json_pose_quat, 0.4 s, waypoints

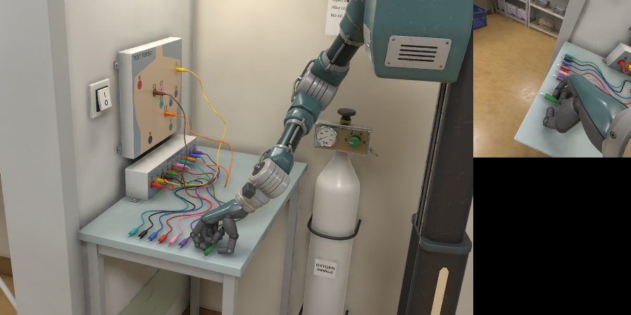R 395 -8 -4, 7 34 -94, 98 -19 0, 13, tips 17 27 106, 17 67 108, 7 43 74, -10 40 66, -21 39 60. Base. Camera 222 1074 656, 11 -93 -36, -99 -13 4
{"arm": {"position": [0.395, -0.008, -0.004], "rotation": [0.109, -0.759, -0.628, -0.136], "gripper": 0.013, "thumb": [0.017, 0.027, 0.106], "index": [0.017, 0.067, 0.108], "middle": [0.007, 0.043, 0.074], "ring": [-0.010, 0.040, 0.066], "little": [-0.021, 0.039, 0.060]}, "base": [0.000, 0.000, 0.000]}

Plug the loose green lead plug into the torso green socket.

{"arm": {"rotation": [0.109, -0.759, -0.628, -0.135], "gripper": 0.009, "thumb": [0.017, 0.030, 0.106], "index": [0.017, 0.063, 0.108]}}
